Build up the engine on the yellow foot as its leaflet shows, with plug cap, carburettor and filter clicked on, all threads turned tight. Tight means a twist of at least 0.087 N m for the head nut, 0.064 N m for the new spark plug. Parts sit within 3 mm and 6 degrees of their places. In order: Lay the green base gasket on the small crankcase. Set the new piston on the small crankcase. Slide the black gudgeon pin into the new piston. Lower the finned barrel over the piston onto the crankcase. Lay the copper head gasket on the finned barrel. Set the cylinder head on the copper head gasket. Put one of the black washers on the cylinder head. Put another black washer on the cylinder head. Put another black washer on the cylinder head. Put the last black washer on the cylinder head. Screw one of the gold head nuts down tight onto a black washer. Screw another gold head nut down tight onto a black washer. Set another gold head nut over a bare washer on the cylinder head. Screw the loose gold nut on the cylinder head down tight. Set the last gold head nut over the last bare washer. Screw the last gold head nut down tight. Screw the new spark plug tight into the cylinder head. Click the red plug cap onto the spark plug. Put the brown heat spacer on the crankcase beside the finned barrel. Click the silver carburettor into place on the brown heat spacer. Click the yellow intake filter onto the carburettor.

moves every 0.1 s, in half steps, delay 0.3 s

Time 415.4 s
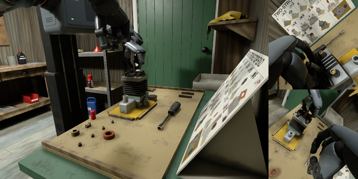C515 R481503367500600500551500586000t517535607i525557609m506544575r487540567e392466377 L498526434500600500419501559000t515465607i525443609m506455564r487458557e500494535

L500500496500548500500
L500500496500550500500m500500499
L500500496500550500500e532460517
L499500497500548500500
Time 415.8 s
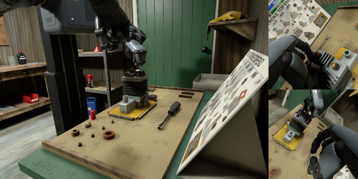C515 R481503367500600500551500586000t517535607i525557609m506544575r487540567e392466377 L498526433500600500450501587000t515465607i525443609m506455564r486457556e508487543

L499500497500548500500
L500500496500550500500
L500500496502550501500
L499500497502548501500
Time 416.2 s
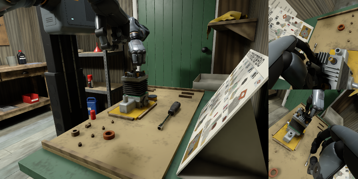C515 R482503367500600500551500586000t517535607i525557609m506544575r487540567e392466377 L498526433500600499480501598000t515465607i525443609m506455563r486457556e512481546

L499500497500548500500
L499498497500548500500
L499498497500548500500
L499500497500548500500
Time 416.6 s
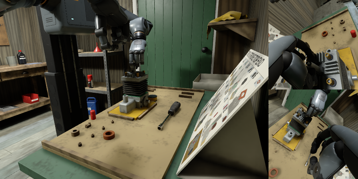C515 R482503367500600500551500586000t517535607i525557609m506544575r487540567e392466377 L498526433500600500517500599000t515465607i525444609m506455563r486457556e518472545

L499500497502550501500
L497500497503550499500
L497500497501550498500
L496500498500550500500
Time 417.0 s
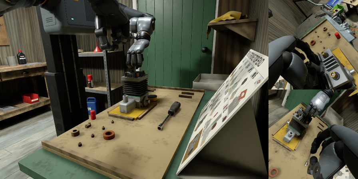C515 R481503367500600500551500586000t517535607i525557609m506544575r487540567e392466377 L497526432500600499550501586000t516465608i525443609m506455563r486457556e522464541

L496500498502540501500
L496500500502528501500
L496500500500520500500
L499500502500498500500
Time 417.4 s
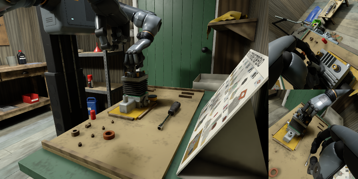C515 R482503367500600500551500586000t517535607i525557609m506544575r487540567e392466377 L497526432500600499579501561000t518465608i525443609m506455563r486457556e523461532

hold
hold
hold
hold
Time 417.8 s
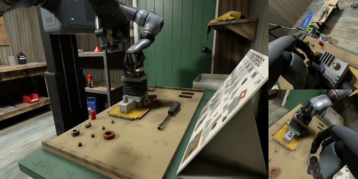C515 R482503367500600500551500586000t517535607i525557609m506544575r487540567e392466377 L497526432499600499581501558000t518465608i525443609m506455563r486457556e523461531

Lt502484491i499513492
Lt501493497i500506497
Lt500501500i500499500
hold
Lt500502500i500498500
Lt500502500i500498500
Lt500503500i500498500
hold
Lt500501500i500498500m500501502r500501502
Lt500499500m500500506r500502506
Lm500499507r500503506
